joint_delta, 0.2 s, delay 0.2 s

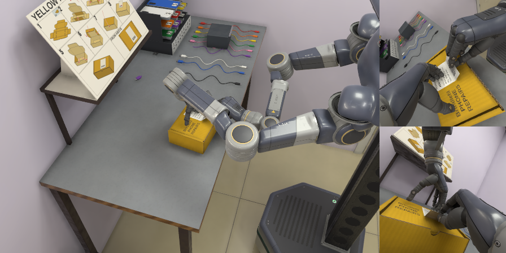R joints -17 64 -96 75 -22 -105 110, 530 129 97, 81 -4 -59, 57 -19 80, 0, tips 15 42 124, 17 52 125, 6 45 63, -10 43 56, -22 41 51. L joints 30 85 -79 52 105 -85 -69, 589 168 91, 0 15 -99, 0 99 15, 75, tips 15 -1 125, 21 -91 125, 4 -92 125, -12 -93 121, -28 -94 107. Torso joints 537. Base. Camera 184 1000 1005, 31 -62 -73, -90 -43 -2

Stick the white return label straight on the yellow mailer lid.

R507509506510502502489501t500496500i499504500m500500500r500499500l501499500 L499499495499494502502502t500500500i499497501m500500501r500500500l500500500 B500500500
